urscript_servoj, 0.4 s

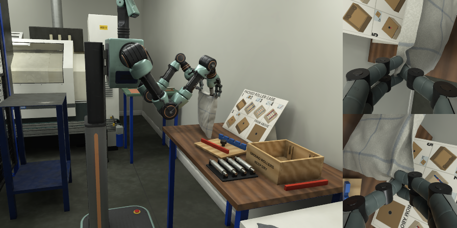R joints 28 -6 116 19 -112 -18, 573 -127 269, 49 39 -78, 68 39 62, 0, tips 0 -6 145, 12 1 147, -12 2 146. L joints 28 -8 117 13 -111 10, 577 130 268, 52 -34 -78, -85 -11 -52, 0, tips 0 7 146, 12 -4 148, -12 -2 147. Torso joints 782. Base. Camera -140 -1494 525, 30 92 -24, 95 -30 3
servoj([0.4914, -0.0974, 2.0324, 0.3238, -1.9468, -0.3183]) # right
rq_move(255) # right
set_thumb([0.000, -0.006, 0.145]) # right
set_index([0.012, 0.001, 0.147]) # right
set_middle([-0.012, 0.002, 0.146]) # right
servoj([0.4820, -0.1386, 2.0442, 0.2208, -1.9315, 0.1776]) # left
rq_move(255) # left
set_thumb([0.000, 0.007, 0.146]) # left
set_index([0.012, -0.004, 0.148]) # left
set_middle([-0.012, -0.002, 0.147]) # left
set_torso([0.782])
set_base([0.000, 0.000, 0.0000])

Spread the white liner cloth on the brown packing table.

servoj([0.8553, -0.2775, 1.5737, -0.2067, -1.9369, -0.6767]) # right
set_thumb([0.000, 0.005, 0.139]) # right
set_index([0.012, -0.009, 0.142]) # right
set_middle([-0.012, -0.007, 0.142]) # right
servoj([0.8714, -0.2633, 1.5501, -0.1914, -1.9468, 0.0523]) # left
set_thumb([0.000, -0.007, 0.139]) # left
set_index([0.012, 0.009, 0.142]) # left
set_middle([-0.012, 0.009, 0.142]) # left
set_base([0.000, 0.000, -0.0003])
